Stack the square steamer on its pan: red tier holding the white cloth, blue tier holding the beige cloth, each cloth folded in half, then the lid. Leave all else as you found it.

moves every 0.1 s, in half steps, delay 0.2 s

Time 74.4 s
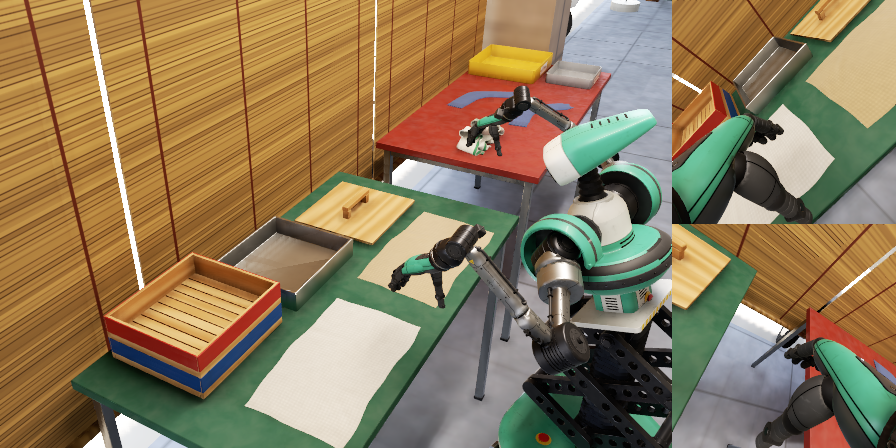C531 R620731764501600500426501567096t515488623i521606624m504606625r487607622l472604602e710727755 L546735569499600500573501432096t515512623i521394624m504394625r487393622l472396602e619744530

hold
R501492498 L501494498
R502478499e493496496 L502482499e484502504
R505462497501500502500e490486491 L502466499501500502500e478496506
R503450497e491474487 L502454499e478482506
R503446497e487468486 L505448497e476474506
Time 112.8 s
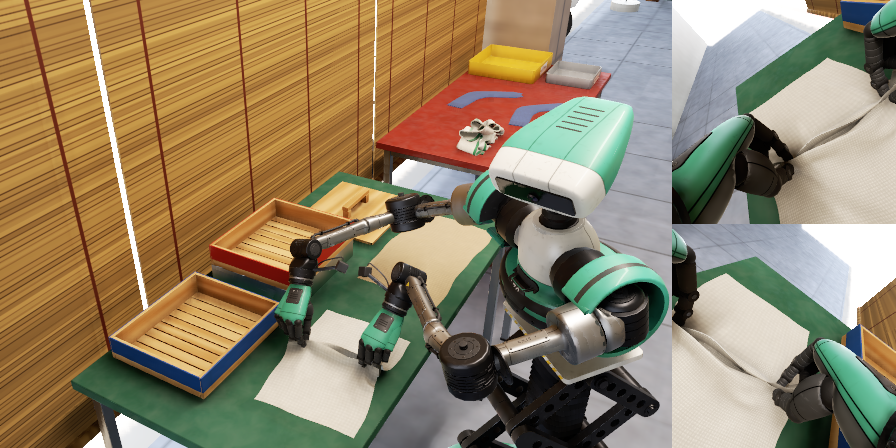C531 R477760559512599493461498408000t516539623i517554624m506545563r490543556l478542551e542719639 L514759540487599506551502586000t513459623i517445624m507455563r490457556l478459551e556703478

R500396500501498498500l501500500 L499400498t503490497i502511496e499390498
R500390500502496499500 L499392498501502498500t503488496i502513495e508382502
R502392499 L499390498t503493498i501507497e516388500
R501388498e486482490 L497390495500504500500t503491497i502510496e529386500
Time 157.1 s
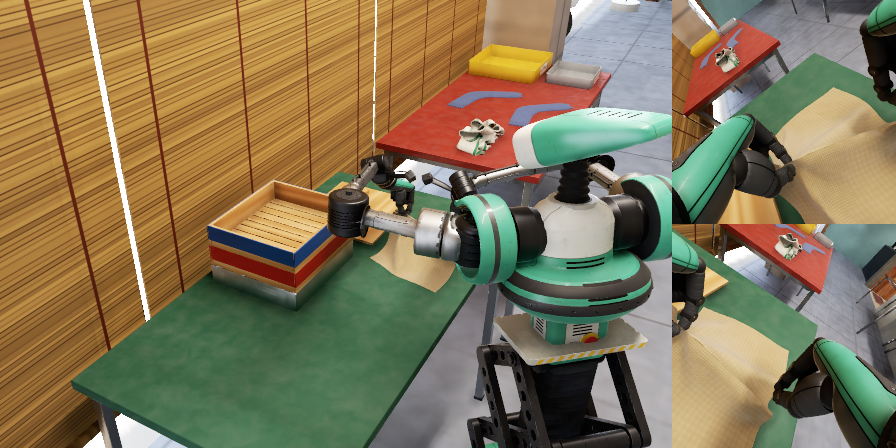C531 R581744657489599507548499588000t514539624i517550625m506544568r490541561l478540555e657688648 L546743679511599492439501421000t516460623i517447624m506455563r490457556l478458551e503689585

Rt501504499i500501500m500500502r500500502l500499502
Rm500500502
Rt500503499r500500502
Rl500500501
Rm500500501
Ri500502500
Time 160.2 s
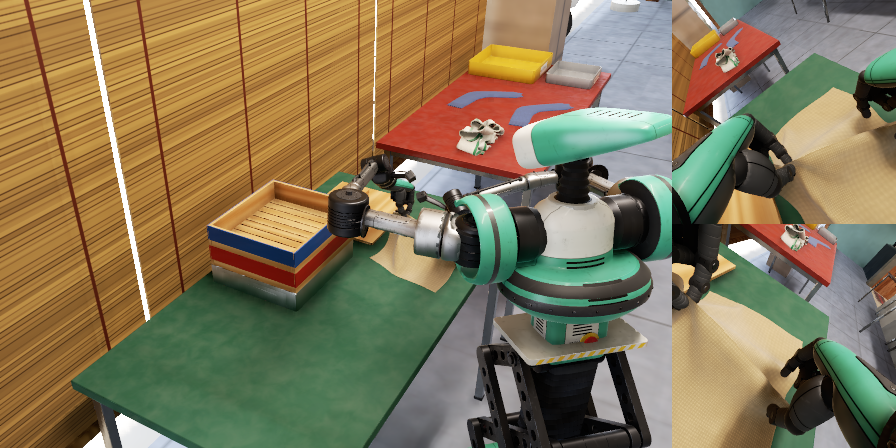C531 R578758657489599507548499588024t515520624i516574625m506544574r490541566l478539559e653699646 L546744679511599492439501421000t516460623i517447624m506455563r490457556l478458551e503689585

R500526500e502528494
R500516500
hold
L500500500
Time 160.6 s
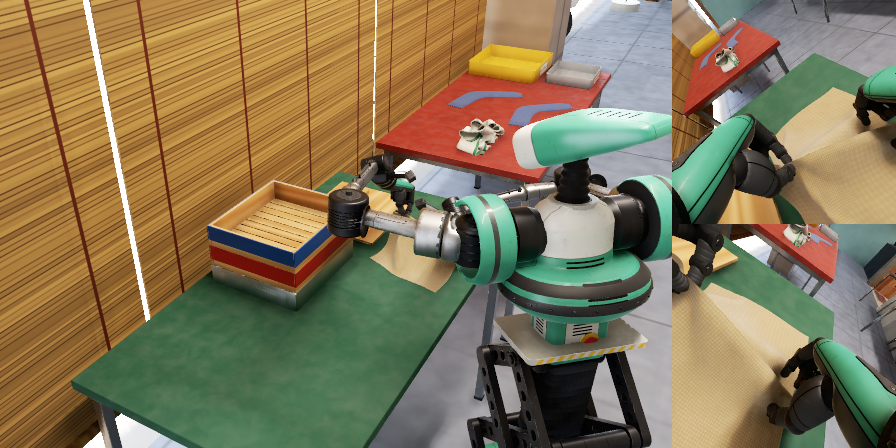C531 R578764657489599507548499588023t515520624i516574625m506544574r490541566l478539559e654705645 L546743679511599492439501421000t516460623i517447624m506455563r490457556l478458551e503689585

Rt500506500i500495500
Rt501514498i501487498m500500497r500500497l501500498
Rt502522495i502479495
Rt501521494i502480494m500500497l501501497
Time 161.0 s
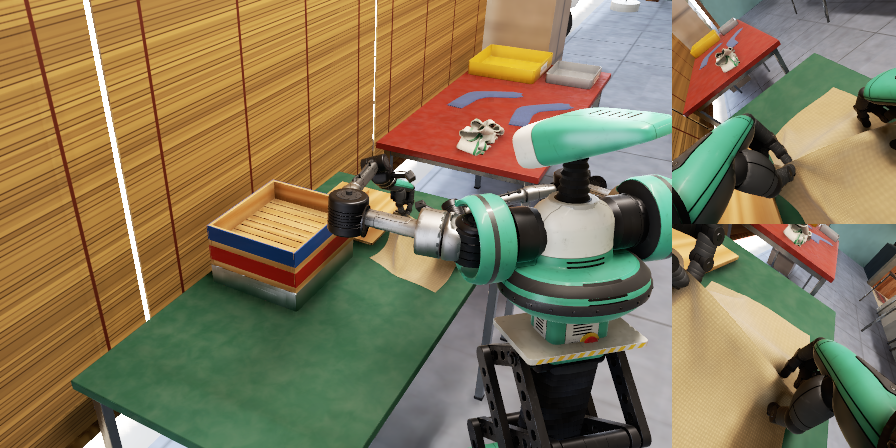C531 R578764657489599507548499588015t515526624i516568625m506544573r490541565l478539559e654705645 L546744679511599492439501421000t516460623i517447624m506455563r490457556l478458551e503689585

Rt499495502i498505502m500500503r500499503l500500502
Ri498510504
Rt499497502i499503502m500500502r499500501l500500502
Rt501513496i502487496m500500497r499500497l500500498
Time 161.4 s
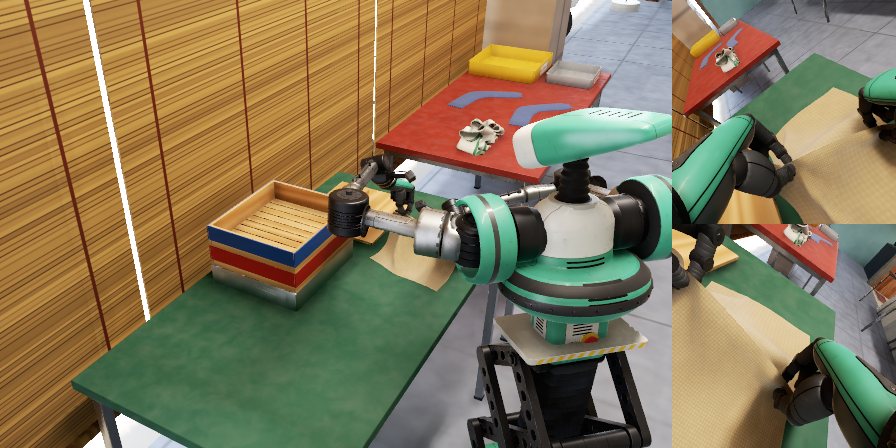C531 R578764657489599507548499588005t515532623i515562624m506544574r491540566l479539559e654705645 L546744679511599492439501421000t516460623i517447624m506455563r490457556l478458551e503689585

Rt502522493i503480493r500500497
Rt500500502i500503502m500500501r500500501l500500501
Rt500495502i499507502
Rt500504499i500497499m500500501r500501500l501500500
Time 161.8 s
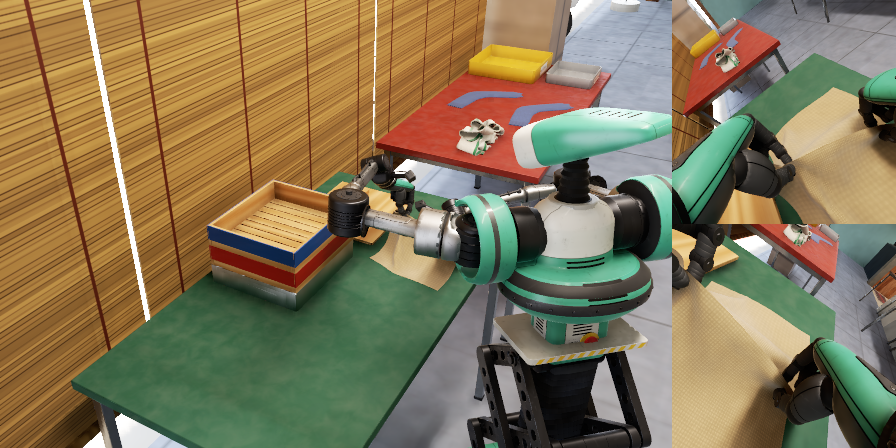C531 R578764657489599507548499588000t516540622i517555623m506544572r490540564l479539558e654705645 L546744679511599492439501421000t516460623i517447624m506455563r490457556l478458551e503689585

Rt502516494i503484494m500500497r500500497l501500497
Rt502519492i503481493r500500497
Rt500497501i499505502m500500502r500500502l500500502
Rt500506498i500497499m500500501r500500502l500500501
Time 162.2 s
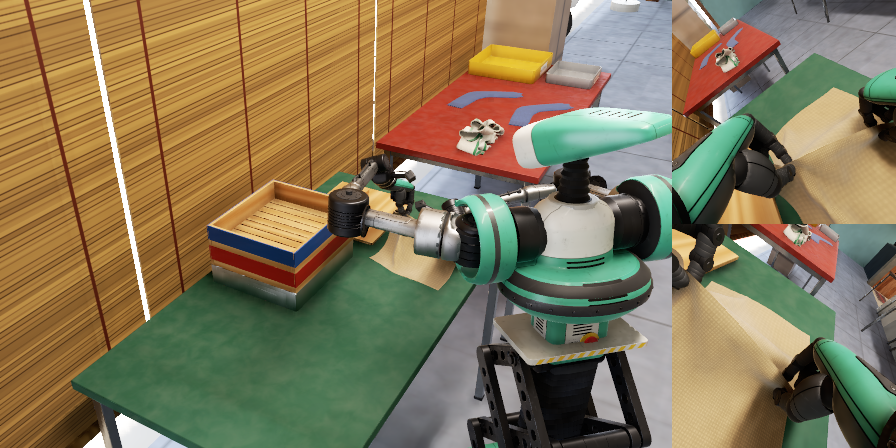C531 R578764657489599507548499588000t516540623i517554623m506544571r490540563l479539557e654705645 L546744679511599492439501421000t516460623i517447624m506455563r490457556l478458551e503689585

Rt501514495i502489496m500500498r500501499l500501499
Rt502518493i503484493r500500497
Rm500500497r500500497l501500498
Ri503484493m500500497r500500497l500500498
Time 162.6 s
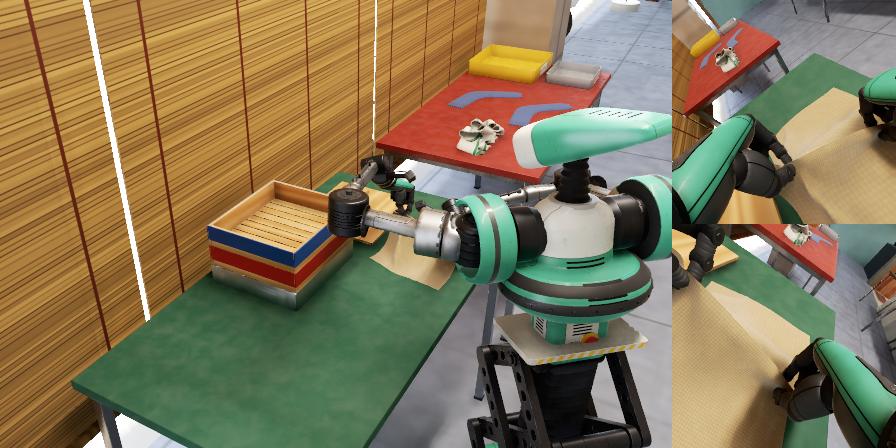C531 R578764657489599507548499588000t516541623i516555624m507544570r490540563l479540556e654705645 L546744679511599492439501421000t516460623i517447624m506455563r490457556l478458551e503689585

R500494500m500500497l500500498
R500484500t502518493m500500497r500500497l500500498
R502468499i502483493m500500497r500501497l500501498 L500496500
R507454498m500500497l500501498e506472508 L500492500
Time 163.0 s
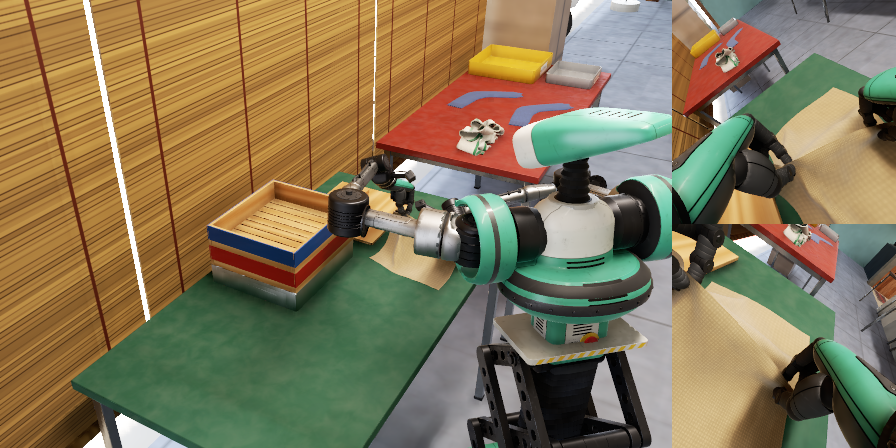C531 R578763657489599507548499588000t516541623i517556624m507544567r490540560l479540554e654705645 L546744679511599492439501421000t516460623i517447624m506455563r490457556l478458551e503689585

R509444496l500501498e506452510 L501486498
R511438497t502518492i503482492m500501498r499501498l500501498e506434510 L501484498
R512434495502502501500t502519492e504424507 L501480498
R510430494r500501499e506416502 L500476500502498501500
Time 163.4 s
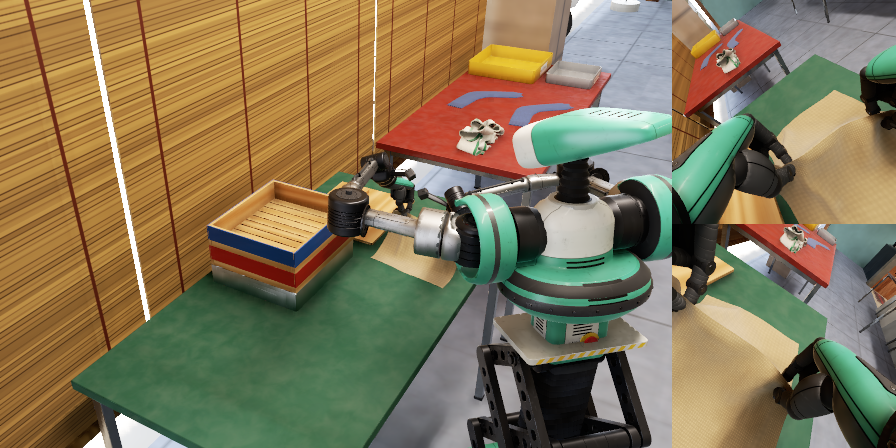C531 R580750657489599507548499587000t515541623i516556624m507544563r490542557l478542551e655695647 L546741679511599492439501421000t516460623i517447624m506455563r490457556l478458551e503688585

R507420496500500500500r500502499e507408496 L500456500
R505408497498498499500e509404490 L500430500500502500500
R504402499498496499500e513406485 L500412500
R503394503e516410480 L499400502498502499500e503486503
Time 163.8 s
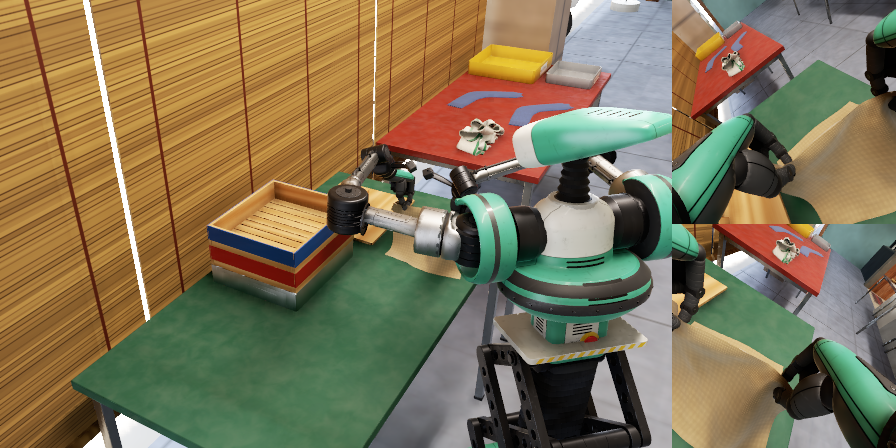C531 R581734656489599508549499587000t515542623i516556624m507545563r490543556l478542551e657676647 L546732679511599493439501421000t516460623i517447624m506455563r490457556l478458551e503686584

R507394510500492500500e523414475 L505396505500500500500i503518492e510464515
R514398523502488501500e536432481 L511398511500494500500
R525408538504482501500e552456492 L520406518502486501500
R536420556506476500500e563470497 L528422525506478500500t501481492
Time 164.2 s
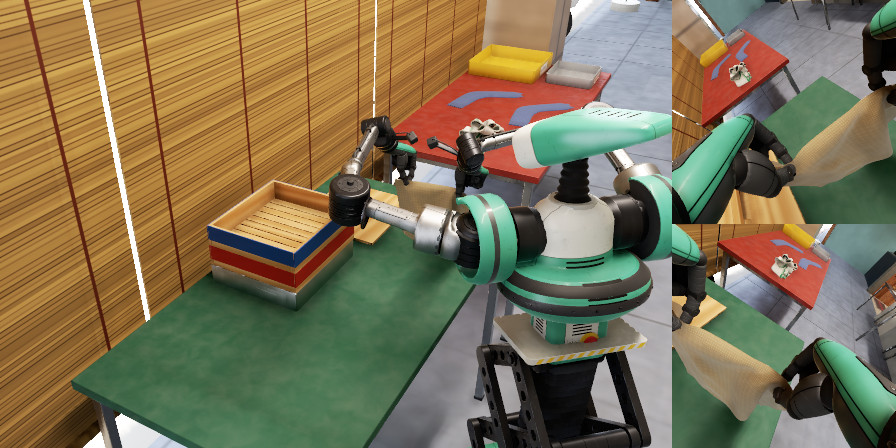C531 R583712659488599508543498590000t516542623i516556624m507545563r490543555l478542551e662658642 L547710680512599493440502420000t517461623i518447624m506455563r490457556l478458551e505678586

R543432568508472500500 L536432529509472498500
R546442575510470501500 L537442531509468498500
R547444577511470499500 L539444532509468496500
R549444578511470499500 L539444532511468497500
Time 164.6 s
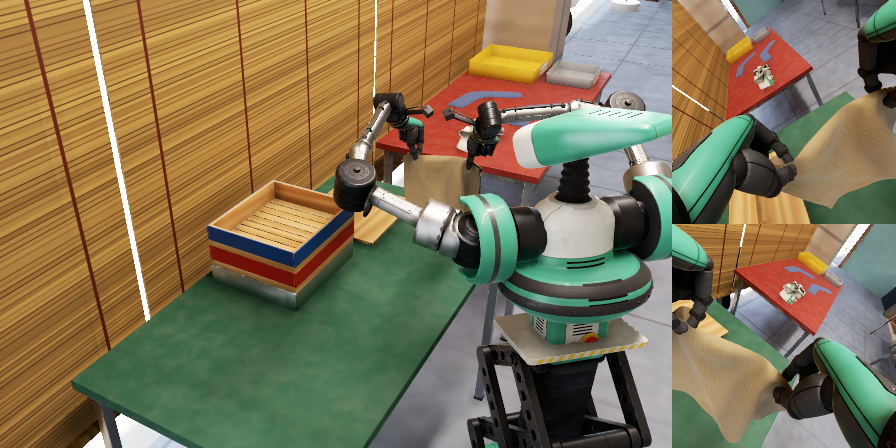C531 R591697672486598510524494597000t516542623i516556624m507545563r490543555l478542551e678654642 L554694686514599501457506410000t517461623i519447624m506455563r490457556l478458551e508672589

R549444576511470499500 L539444532511468499500
R548444575511470499500 L541444532511468499500
R547446577512470501500 L539446532511468497500e532456519
R549446578512468501500 L539446532511468497500
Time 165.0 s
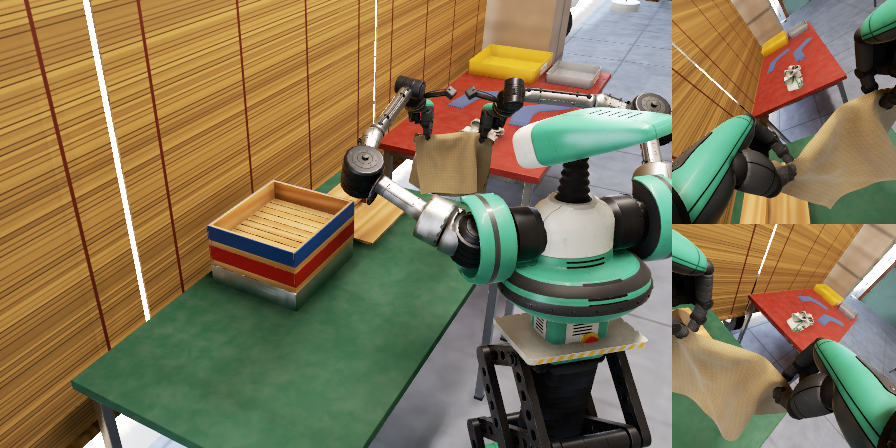C531 R603683692484598514499485599000t516542623i516556624m507545563r490543555l478542551e692656642 L564681695514598513483515403000t517461623i519447624m506455563r490457556l478458551e513665594

R548446575511470499500 L538446529511468499500
R546448573509472498500 L538448529509470498500
R537456560508476500500 L530456525509474498500
R528468543508482502500 L522468519507482498500
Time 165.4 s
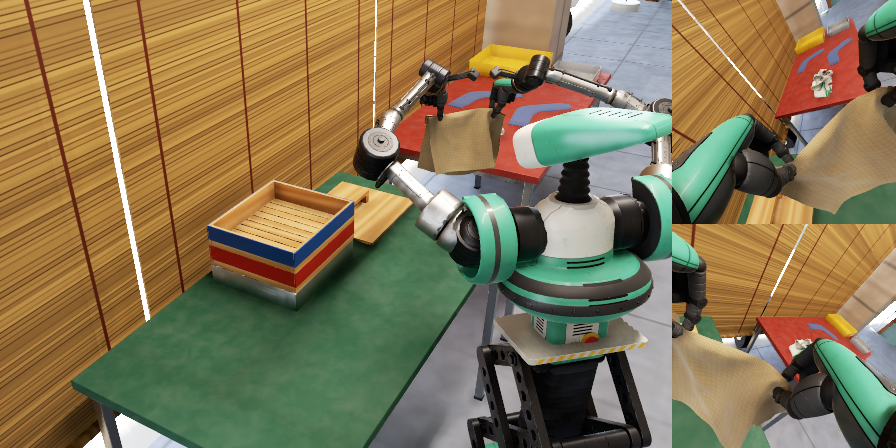C531 R612673706481597517479480596000t516542623i516556624m507545563r490543555l478542551e700659641 L571671701512597521503521402000t517461623i519447624m506455563r490457556l478458551e522656598

R516482525506488502500 L512480510504488499500
R506492510
hold
hold
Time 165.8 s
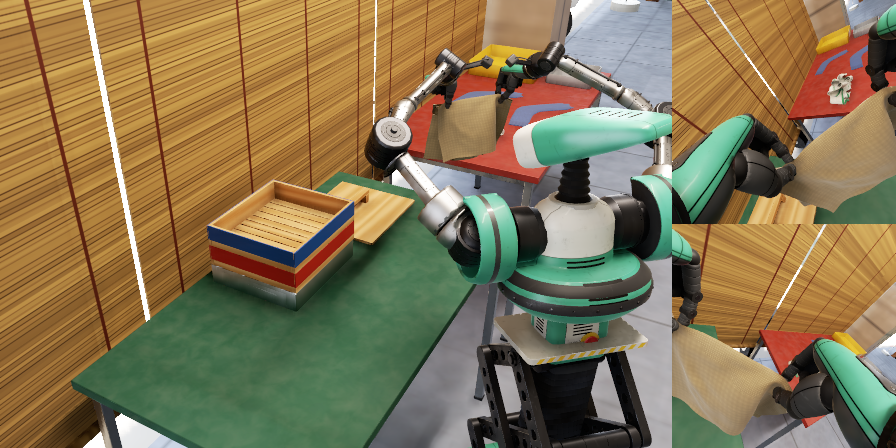C531 R616668713479596518470476592000t516542623i516556624m507545563r490543555l478542551e702661641 L574666704511596525513524404000t517461623i519447624m506455563r490457556l478458551e526653601

hold
hold
hold
hold
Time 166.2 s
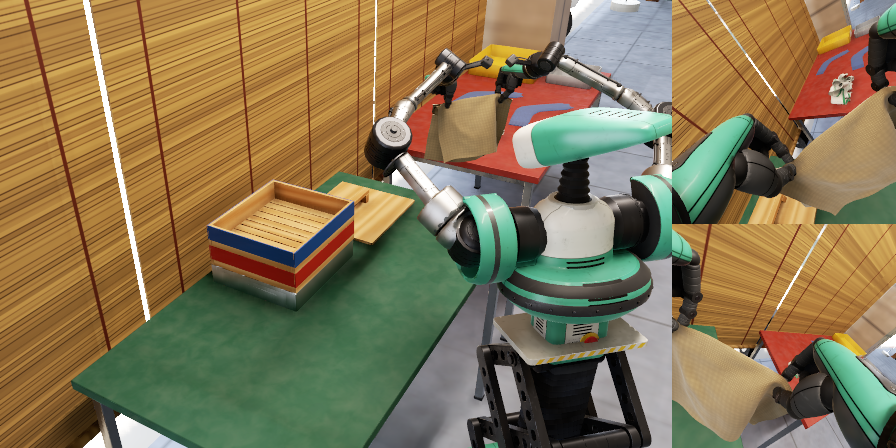C531 R615668713479596518471476592000t516542623i516556624m507545563r490543555l478542551e702661641 L574666704511596525513524404000t517461623i519447624m506455563r490457556l478458551e526653601

hold
hold
hold
hold
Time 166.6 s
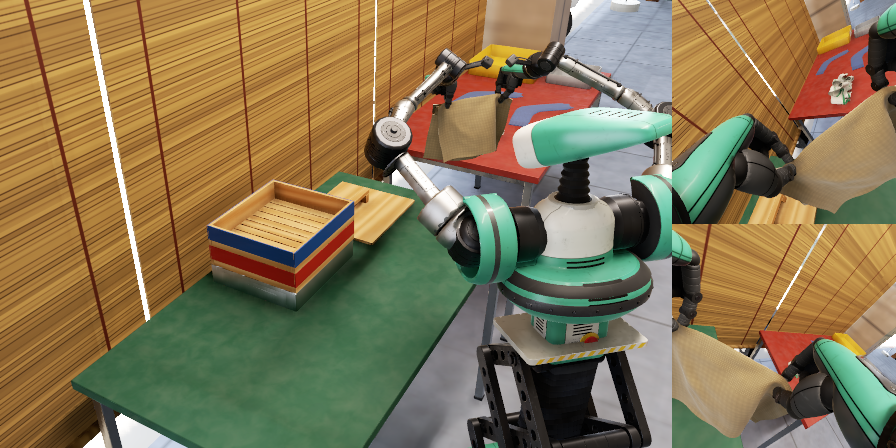C531 R615668713479596518471476592000t516542623i516556624m507545563r490543555l478542551e702661641 L574666703511596525513524404000t517461623i519447624m506455563r490457556l478458551e526653601

hold
hold
hold
hold
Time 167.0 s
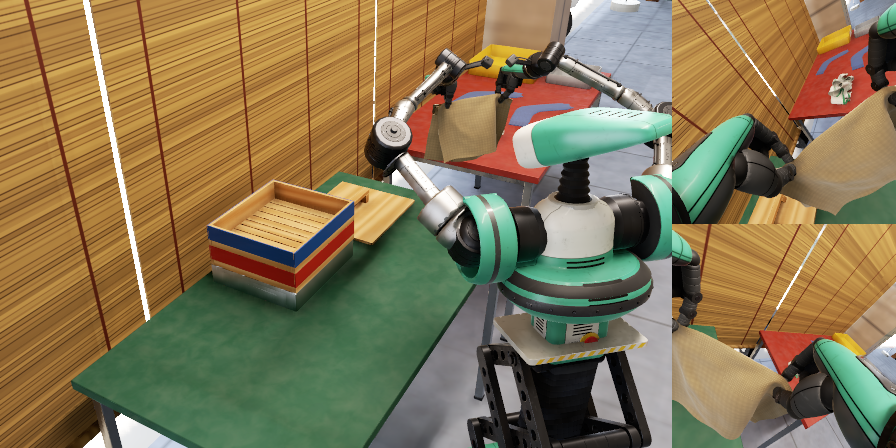C531 R615668713479596518471476592000t516542623i516556624m507545563r490543555l478542551e702661641 L574666703511596525513524404000t517461623i519447624m506455563r490457556l478458551e526653601

hold
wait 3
B501500505
B502501514
L500500500 B504503525
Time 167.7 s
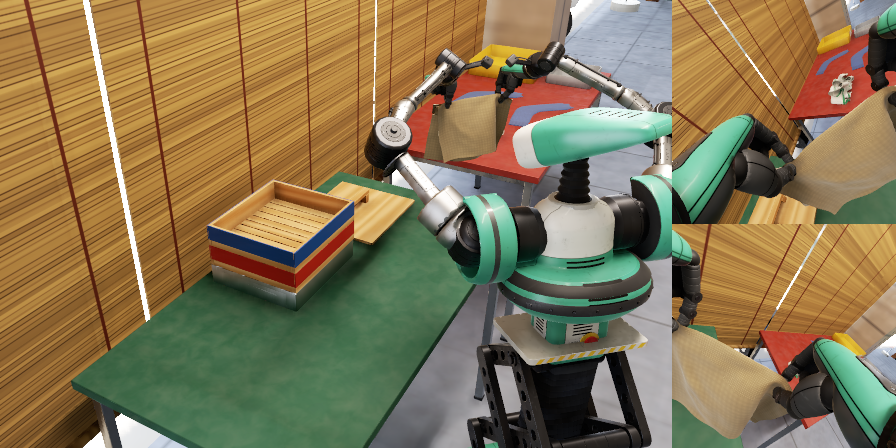C531 R615668713479596518471476592000t516542623i516556624m507545563r490543555l478542551e701661642 L574666703511596525513524404000t517461623i519447624m506455563r490457556l478458551e526653600

R498500501 B505504536
B506505546
B508505555
B509506562
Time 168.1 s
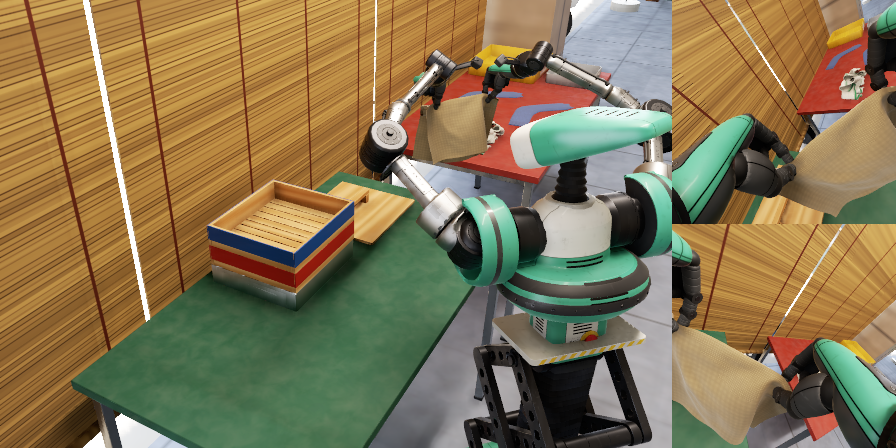C531 R600668713477596516462476589000t516542623i516556624m507545563r490543555l478542551e690661651 L560666700509596526522524405000t517460623i519447624m506455563r490457556l478458551e520653591

B510507568
B510508573
B511508577
B511508579
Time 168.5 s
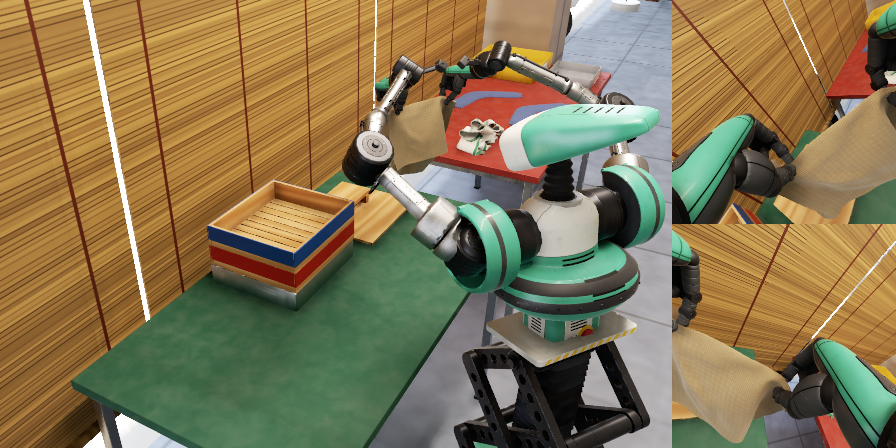C531 R566668708474596512446476581000t516542623i516556624m507545563r490543555l478542551e665661665 L529666687503596527539524411000t517460623i519447624m506455563r490457556l478458551e510653572

B511508579
B510508577
B510507574
B510507570
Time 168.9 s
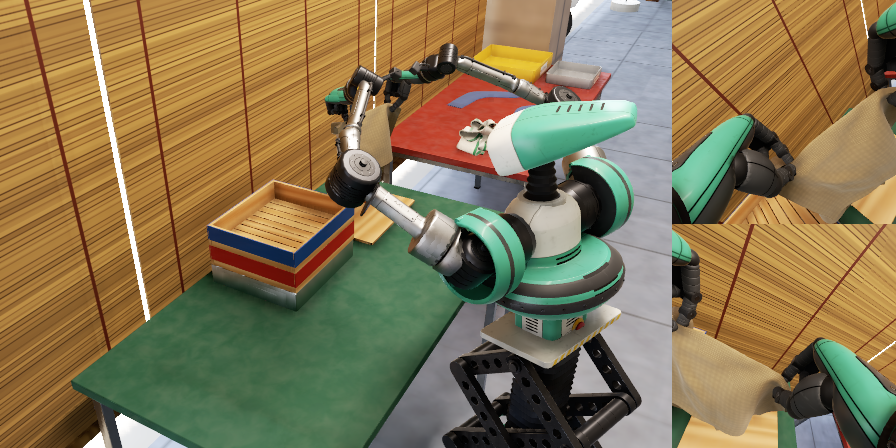C531 R526668692473596505428476566000t517542623i516556624m507545563r490543555l478542551e633661674 L495666664497596527559524423000t517460623i519447624m506455563r490457556l478458551e504653548

B509507563
B508506555
R502498499 B507504547
B505503537
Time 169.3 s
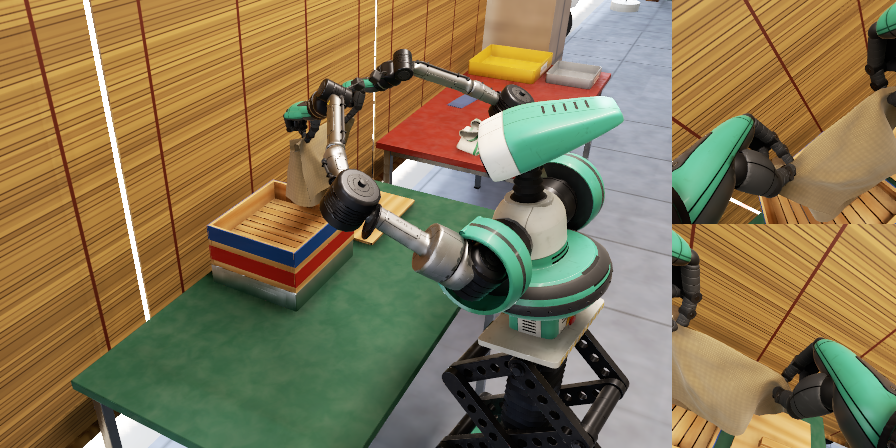C531 R496669672472596500417476550000t517542623i516556624m507545563r490543555l478542551e606661676 L471667638492596526573524436000t516460623i519447624m506455563r490457556l478458551e504653527

B504502526
B502502515
hold
hold
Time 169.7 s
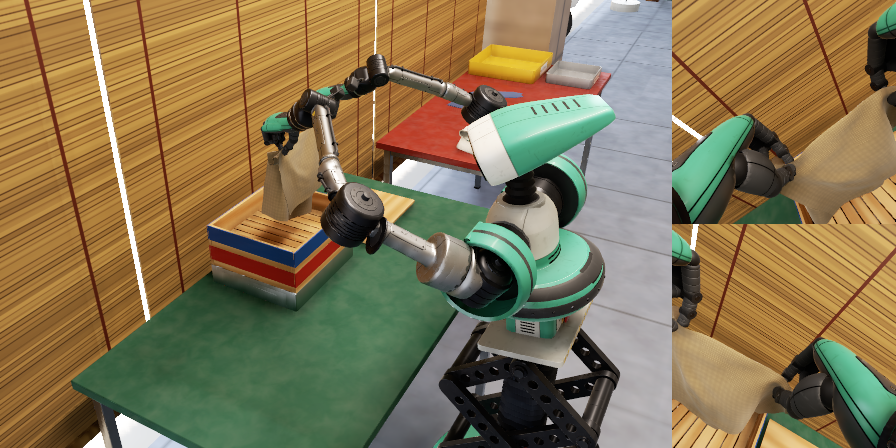C531 R483668660472596497412476541000t517542623i516556624m507545563r490543555l478542551e594661675 L462666624489596526579524444000t516460623i519447624m506455563r490457556l478458551e505653518

hold
hold
hold
hold
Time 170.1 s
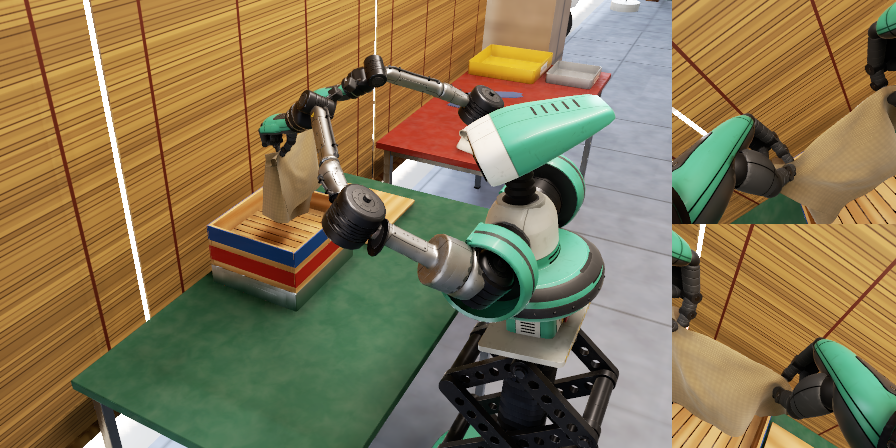C531 R483668660472596497412476541000t517542623i516556624m507545563r490543555l478542551e594661675 L462666623489596525580524445000t516460623i519447624m506455563r490457556l478458551e505653518

hold
hold
hold
hold
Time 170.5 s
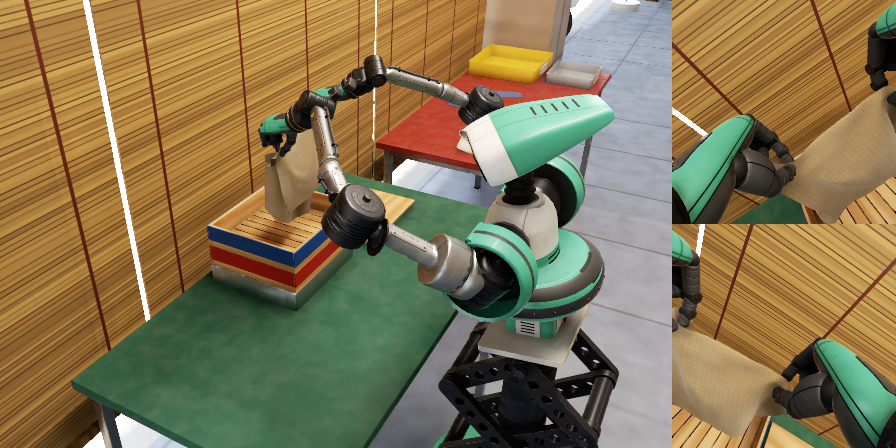C531 R483668660472596497412476541000t517542623i516556624m507545563r490543555l478542551e594661675 L462666623489596525580524444000t516460623i519447624m506455563r490457556l478458551e505653518

hold
hold
hold
hold
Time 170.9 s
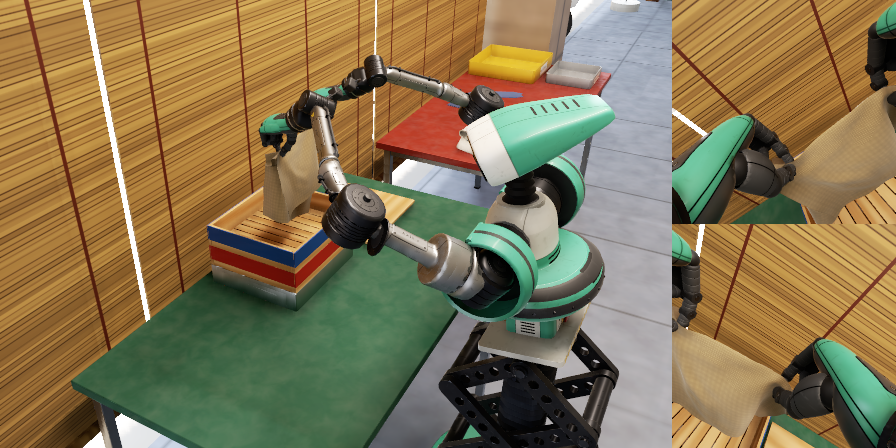C531 R483668660472596497412476541000t517542623i516556624m507545563r490543555l478542551e594661675 L462666623489596525580524444000t516460623i519447624m506455563r490457556l478458551e505653518

hold
hold
hold
hold
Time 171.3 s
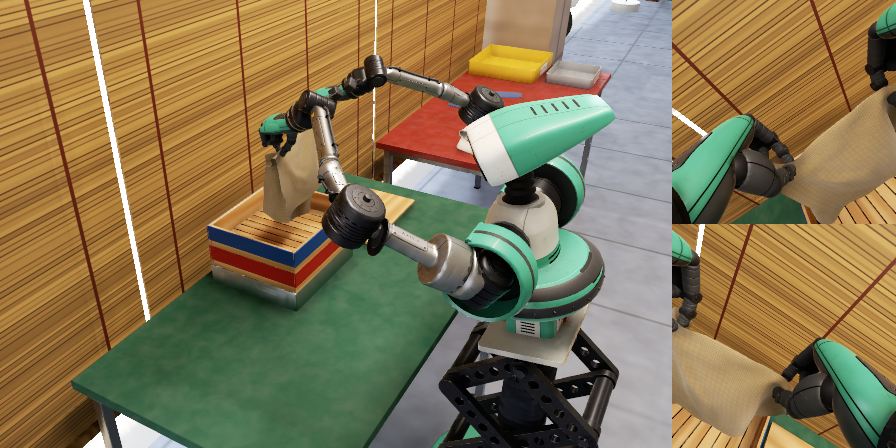C531 R483668660472596497412476541000t517542623i516556624m507545563r490543555l478542551e594661675 L462666623489596525580524444000t516460623i519447624m506455563r490457556l478458551e505653518

hold
R485500508501500502500 L485500508501500502500
R466502519502502507500 L466502519504500507500
R441506531505502512500 L441506531507498510500
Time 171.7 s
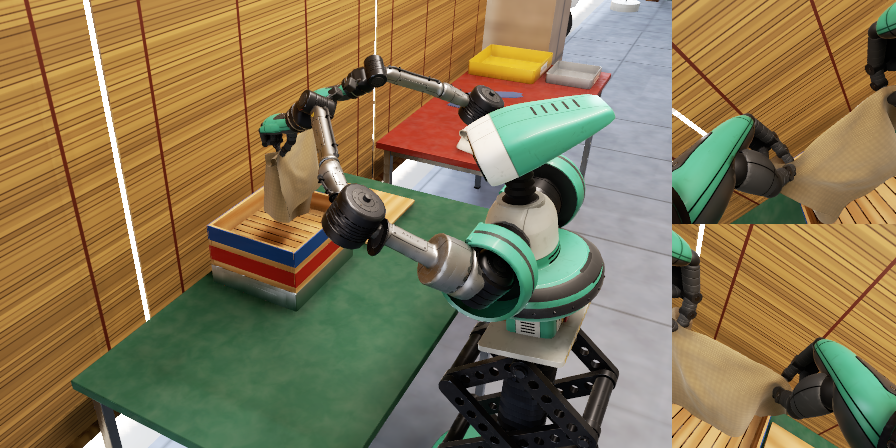C531 R482668660472596497412476541000t517542623i516556624m507545563r490543555l478542551e593661675 L461666623489596525580524445000t516460623i519447624m506455563r490457556l478458551e505653519

R426508542508502515500 L425508539511498513500
R419514546508502517500 L417514543513498514500e493518546
R419522546507504519500 L419520544512498516500
R426534542506504516500 L426532542511498513500
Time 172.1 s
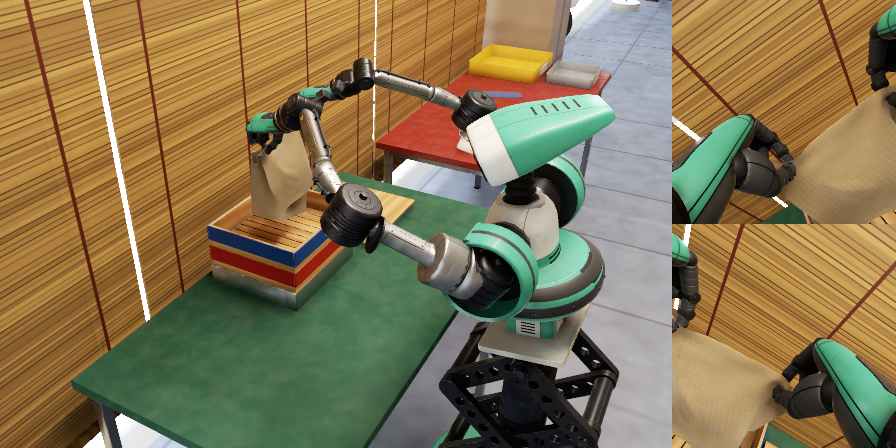C531 R469669667464593501415467541000t517542623i516556624m507545563r490543555l478542551e585664671 L448668631481593531578533447000t516460623i519447624m506455563r490457556l478458551e503657527

R435548538505502512500e462526479 L435548538507498510500
R443558532504502509500e468528481 L443558532506498510500
R453564526502502507500e471532484 L455562527506498508500
R468566518e484532491 L470564517503500503500
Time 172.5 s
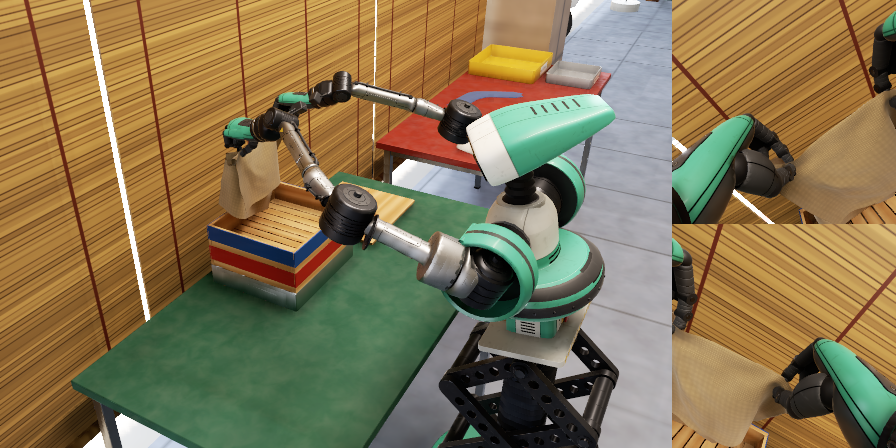C531 R453678676456590505419458541000t517542623i516556624m507545563r490543555l478542551e576670666 L432676640473590536576542450000t516460623i519447624m506455563r490457556l478458551e502664538

R485568508500500500500 L488568505501500498500
R512560493497498495500 L513562491495500495500
R534550481496498491500 L535554479492502492500
R546544475496498486500 L547546472491502489500e492492454
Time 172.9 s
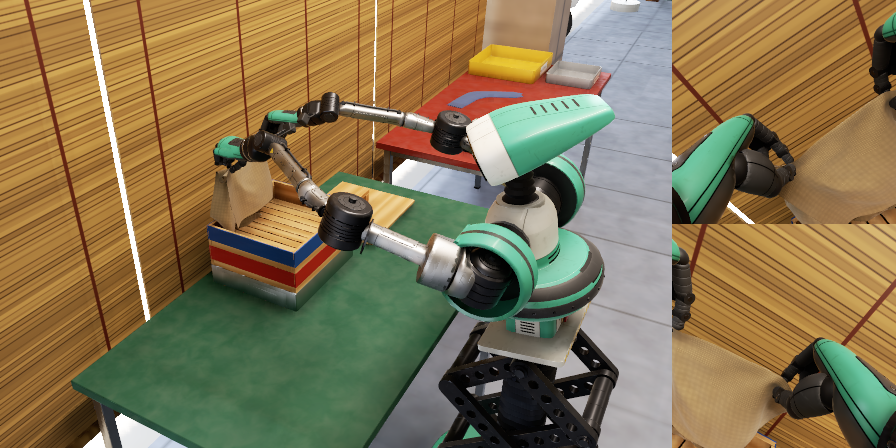C531 R448693679455589505419457541000t517542623i516556624m507545563r490543555l478542551e574676666 L427691642473589536576543451000t516460623i519447624m506455563r490457556l478458551e500670539

R547544474494498486500 L550546470491502487500
R545546473494498486500 L547548472492502485500
R545546473494498484500e530500521 L545552471490502485500
R544546475494498484500 L547550472489502487500
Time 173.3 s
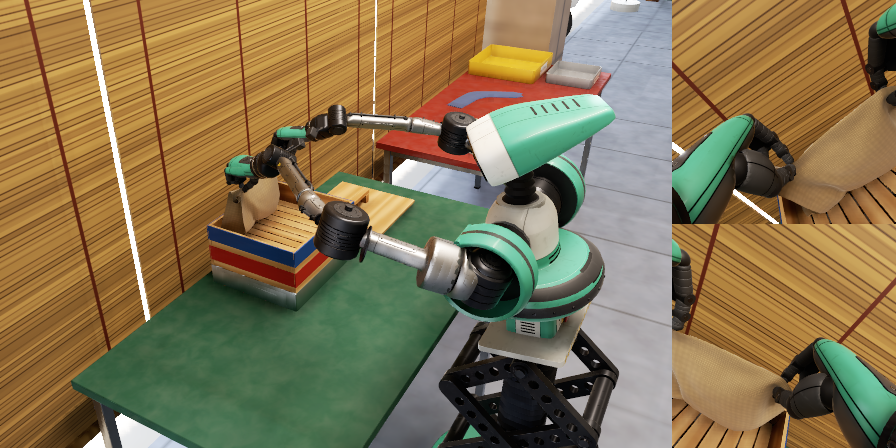C531 R457703674463593501416466541000t517542623i516556624m507545563r490543555l478542551e581678673 L437701637480593531578534447000t516460623i519447624m506455563r490457556l478458551e499670530

R544544475492498485500 L547548472489502487500
R547546474492496483500 L547548474489502487500
R545546473494496484500 L547548474491502487500
R544546475494498486500 L547548472491502487500e498502477
